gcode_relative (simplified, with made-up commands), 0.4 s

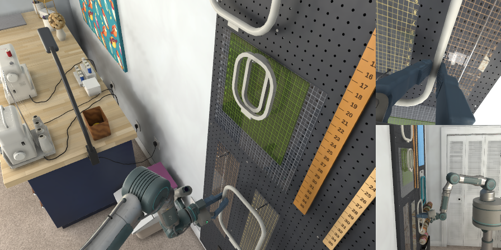R 365 659 1081, 69 73 -3, -73 69 1, 15. Camera 386 -44 2148, -18 70 -69, 97 25 1

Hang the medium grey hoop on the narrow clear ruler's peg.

G91 G1 X9.0 Y-10.3 Z-2.8 A-0.2 B-0.1 C0.3 S0.0
